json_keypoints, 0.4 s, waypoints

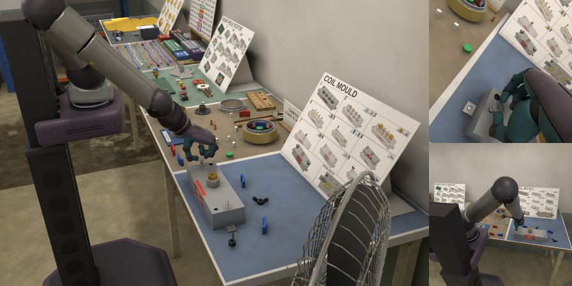R 338 -269 74, 0 0 -100, 100 0 0, 7, tips 18 31 107, 18 61 108, 6 44 68, -10 41 60, -21 40 54. Base. Camera 46 -1335 706, 26 85 -46, 95 -32 -4
{"arm": {"points": [337.8, -268.4, 193.6, 324.0, -268.6, 73.6, 351.1, -268.5, 73.6], "thumb": [17.5, 30.6, 107.2], "index": [18.3, 61.3, 108.0], "middle": [6.5, 44.1, 67.6], "ring": [-9.8, 41.2, 59.9], "little": [-21.1, 40.1, 54.3]}, "base": [0.0, 0.0, 0.000]}

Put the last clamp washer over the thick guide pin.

{"arm": {"points": [339.1, -267.1, 192.9, 328.9, -267.2, 73.0, 348.9, -267.2, 72.9], "thumb": [17.5, 32.6, 105.0], "index": [18.8, 56.9, 106.0], "middle": [6.5, 44.0, 67.3], "ring": [-10.0, 41.7, 59.3], "little": [-20.7, 40.1, 54.5]}}
